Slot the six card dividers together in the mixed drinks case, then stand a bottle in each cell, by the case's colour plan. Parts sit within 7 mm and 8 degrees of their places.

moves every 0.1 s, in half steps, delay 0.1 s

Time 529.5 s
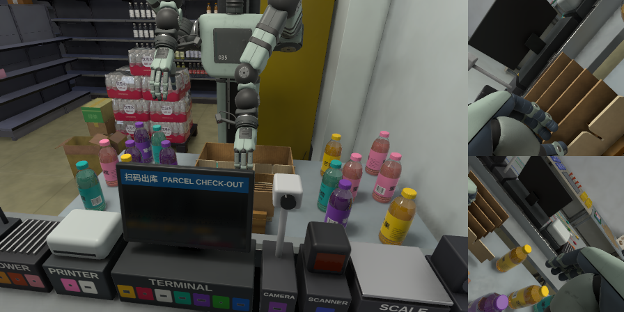C530 R451556437500600501490501401081t513490603i518589604m503590605r489590602e417466504 L502600401498598482506518598013t513474604i518448605m503448605r489448602e533498461

L501540504
L501534504500498500500t499499500i500501500m500501500r500501500
L501526507t499495500i500504500m500504500r500504500
L502520509
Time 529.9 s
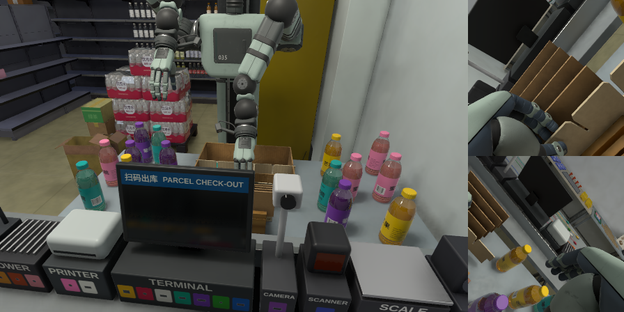C530 R451556437500600501490501401081t513490603i518589604m503590605r489590602e417467504 L502608401499598483505517598011t512472604i518449605m503449605r489449602e530505459

L502510506t500495500i500505500m500504500r500504500
L503504503t500496500i500505500m500499500r500499500
L501502501t500496500i500505500m500499500r500499500
L501502501t500496500i500499500
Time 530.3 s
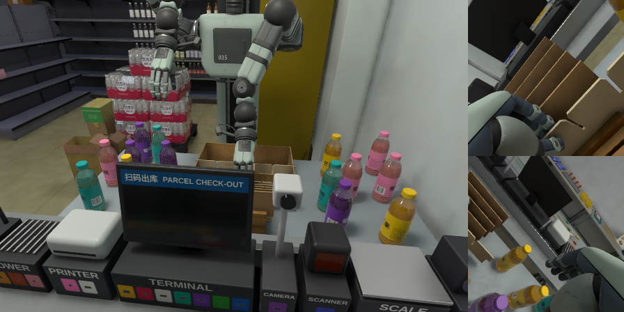C530 R451556437500600501490501401081t513490603i518589604m503590605r489590602e417466504 L503609402499598482505518598002t512467604i518453606m503450605r489450602e530506459

Lt501497499i500504499m500501500r500501500
L501500501t502484493i499512495m500505498r501502499
L501500499t504471483i498521490m501510496r501505498
L501496499t506464474i498525485m501512494r501506498
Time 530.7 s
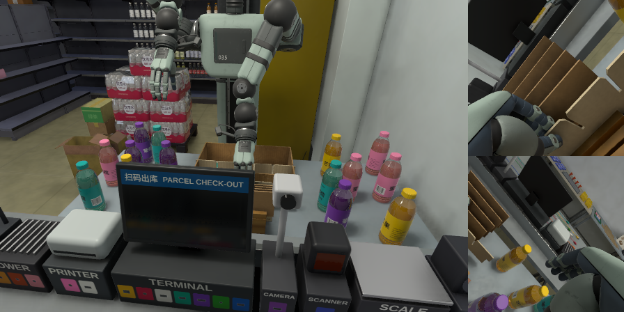C530 R451556437500600501490501401081t513490603i518589604m503590605r489590602e417467504 L503610401499598483505517598000t513463603i518454606m503452605r490451602e530507458

L501482499r500505498
L501462501i498525485m500511494
L502444509500502500500t506466476
L503434519500504500500
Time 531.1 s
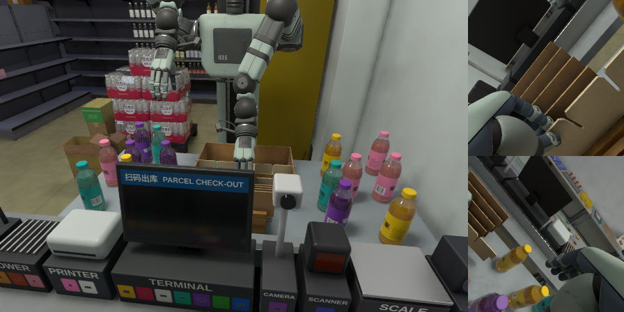C530 R451556437500600501490501401081t513490603i518589604m503590605r489590602e417467504 L503605401499598482505518598000t513462603i517454605m504453604r489452601e531504459

L504424537500508500500i498526485
L507426556501510501500
L510448580501512501500
L511478600500512500500
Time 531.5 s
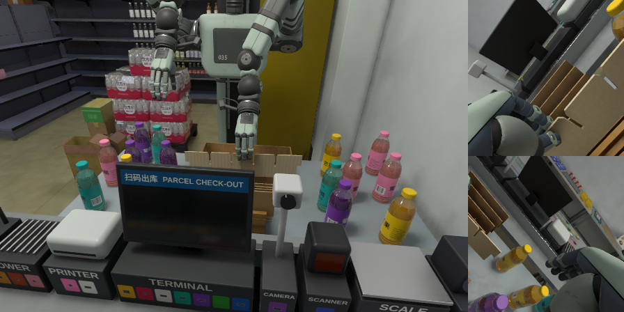C530 R451556437500600501490501401081t513490603i518589604m503590605r489590602e417466504 L504589413497599483512517598000t513462603i518454605m504453604r489452601e536486467

L514496606500510500500
L511502605501510501500
L512504604501510501500
L513504601501510499500
